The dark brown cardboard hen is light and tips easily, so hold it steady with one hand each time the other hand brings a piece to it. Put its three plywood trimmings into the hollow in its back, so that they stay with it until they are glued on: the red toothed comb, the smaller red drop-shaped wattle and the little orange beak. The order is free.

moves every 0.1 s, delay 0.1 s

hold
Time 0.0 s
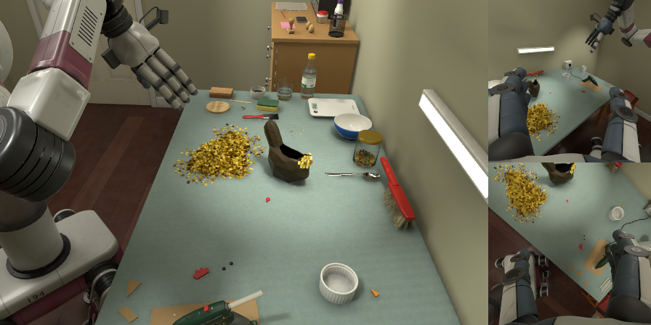C536 R455584429539590520568487428126t500425645i523574647m500574647r477574647e426570348 L394587529574507433432501426126t500576645i523426647m500426647r477426647e287538584

Rt500498499i500503499m500503499r500503499
Rt500490494i500510495m500510495r500510495
Rt500481487i500520489m500520489r500520489
Rt500476482i500523485m500523485r500523485
Rt500480484i500520486m500520486r500520486
hold
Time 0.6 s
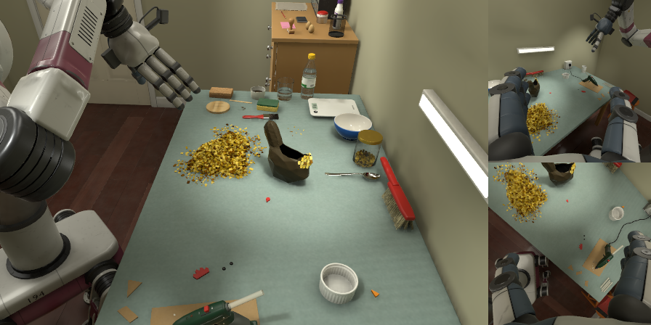C536 R455584429539590520568487428126t500407633i523594635m500594635r477594635e426570348 L394587529574507433432501426126t500576645i523426647m500426647r477426647e287538584

hold
hold
R501500499500501500500 L502500500t500499500i500501500m500501500r500501500
R507500497501506500500 L513500498500499500500t500491500i500509500m500509500r500509500
R515500494501512500500 L526500496500498500500t500488500i500512500m500512500r500512500
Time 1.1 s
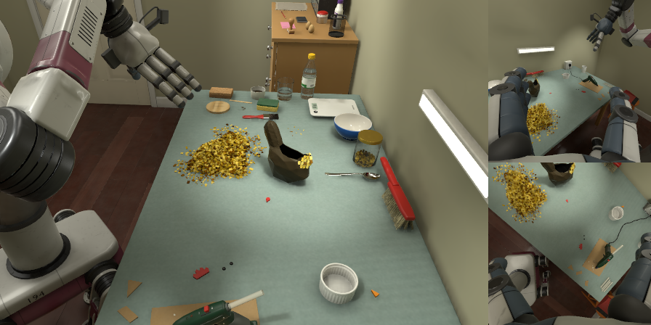C536 R455584429539590520567487427126t500398625i523602629m500602629r477602629e426570348 L395586529574507433433501426126t500575645i523427647m500427647r477427647e287538584

R524500490502519500500 L539501495500497501500t500489500i500511500m500511500r500511500
R531499487503525499500 L548501494500496501500t500491500i500511500m500511500r500511500
R534499485503528497500 L552500493501495500500t500493500i500511500m500511500r500511500
R535500484503529496500 L553500493501495500500t500494500i500511500m500511500r500511500
R536500484504530496500 L553501494500495501500t500494500i500504500m500504500r500504500
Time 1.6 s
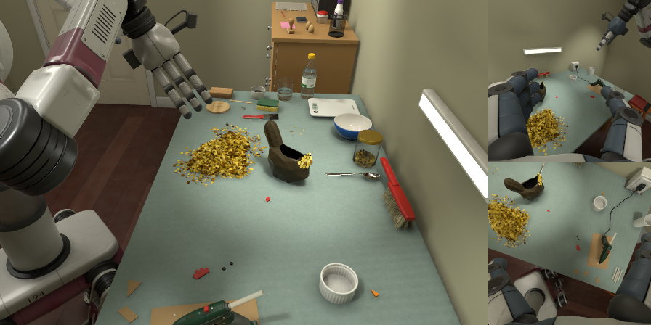C536 R470584422546588506531490406126t500398625i523602629m500602629r477602629e427568348 L418587526577508437437501422097t500560646i523446647m500446647r477446647e305541583

R537499485505530495500 L553501493500495501500t500493500i500504500m500504500r500504500
R537499485506529493500 L553500493500495500500t500492499i500504500m500504500r500504500e542508485
R537499484506528491500 L553500494500494500500t500500499i500502500m500502500r500502500
R536500484506528491500 L553500494500494500500t500491500i500507500m500507500r500507500
R536500485506528490500 L553500494500495501500t500497500i500501500m500501500r500501500
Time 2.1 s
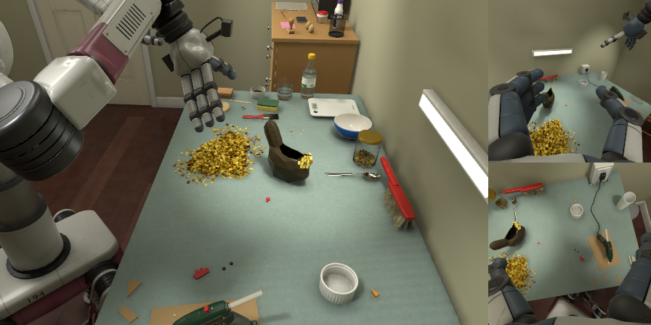C536 R490584413554583488477500403126t500398625i523602629m500602629r477602629e430563351 L446587523582509444443500418084t500553645i523451647m500451647r477451647e328545576

R537499485507528489500 L553500494501495501500t500496500i500502500m500502500r500502500
R537500484507527488500 L553501493501494500500t500487500i500506500m500506500r500506500
R537499484508526487500 L553501493500494500500t500499500i500499500m500499500r500499500
R536500484508526486500 L552501495500495501500
R537500485508525485500 L547500495501495500500
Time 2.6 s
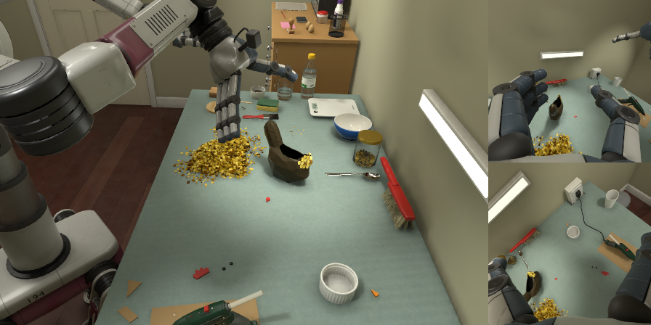C536 R510583404559575470435522427126t500398625i523602629m500602629r477602629e434556355 L475587519586510450450500413071t500545646i523456647m500456647r477456647e350550561

R537500485508524484500 L540500495501496500500
R536499485508524483500 L529500497500497500500
R536499485509523482500 L519499499500497500500
R537500485509522481500 L510500500
R537500485509522480500
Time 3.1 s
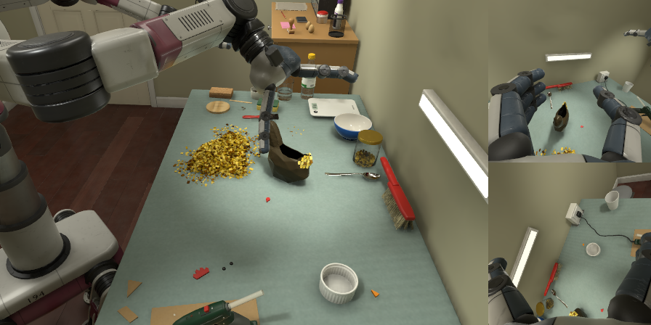C536 R530583396562562453422553467126t500398625i523602629m500602629r477602629e439550364 L491587517588511455454500411077t500548645i523453647m500453647r477453647e364555544

R537500485509521480500e513496524
R537500485509520479500e514501526
R537500484509519478500e514501529
R537500485509518478500e515503534
R536500486508516478500
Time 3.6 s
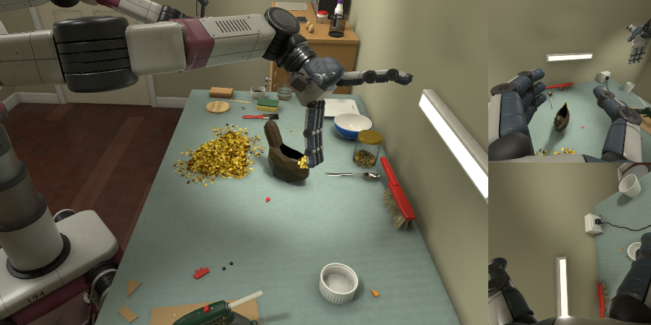C536 R550583387562548438443582505126t500398625i523602629m500602629r477602629e446548378 L491587517589511455455500411077t500548645i523453647m500453647r477453647e364555543

R533500487507514479500
R524500490506510483500
R516501494504506489500
R512500495503504492500
R510500496502504493500
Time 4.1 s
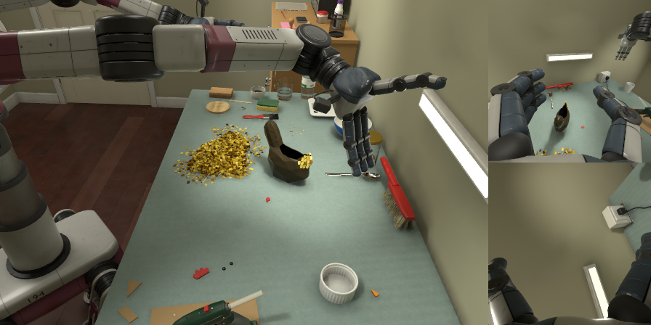C536 R563583381561536430472593524126t500398625i523602629m500602629r477602629e452552395 L491587517589511455455500411077t500548645i523453647m500453647r477453647e364555543

R506501498
hold
hold
hold
hold
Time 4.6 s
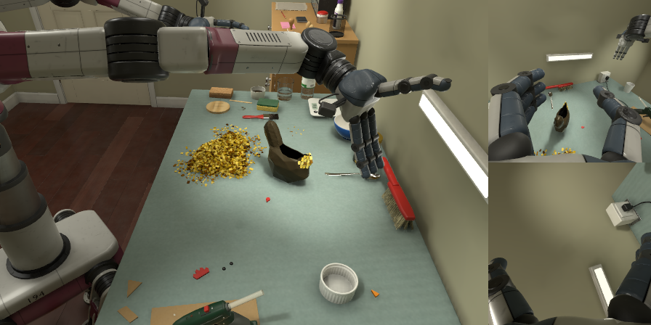C536 R565583380561534429477594526126t500398625i523602629m500602629r477602629e454555400 L491587517589511455455500411077t500548645i523453647m500453647r477453647e364555543

R500502500 L500502500
R500506500e500505500 L500506500e500507501
R500510500e500510500 L500511500e500513502
R501514500e500514500 L500515501e499517503
R501519500e501517499 L501518501e499520505
R500523500e501520499 L500522500e500524505
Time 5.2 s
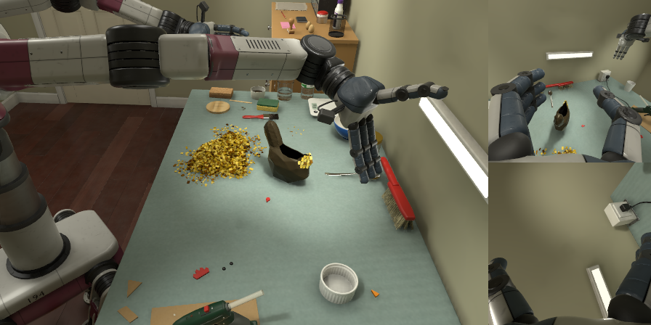C536 R565587380561534429477594526126t500398625i523602629m500602629r477602629e454558400 L491592517589511455455500411077t500548645i523453647m500453647r477453647e364560544

R500526500e502520498 L500526501e501527506
R500526500e502521498 L500526501e501526507
R501524501e502520497 L501525501e501525507
R501522501e502519497 L501523500499500501500e501523508
R500522500e503519496 L500522500e501523510
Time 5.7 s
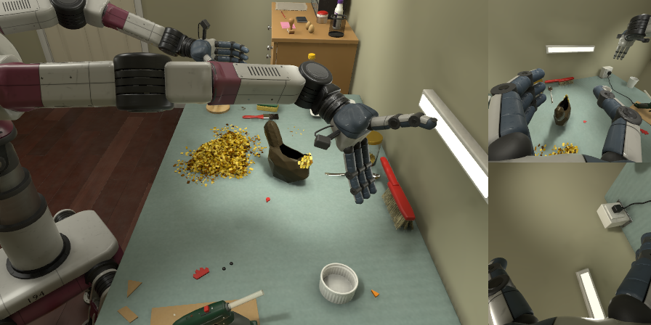C536 R566600380561534429477594526126t500398625i523602629m500602629r477602629e454569399 L491605518589511455455500411077t500548645i523453647m500453647r477453647e364574547

R500520500e503518495 L500521500e501522511
R501520500499500500500e503517495 L500520500e501521511
R501521500e504518496 L500522500e502524512
R501522501500500501500e504518495 L501522501e501525513
R500521501500500501500e504518494 L501522500e502525514
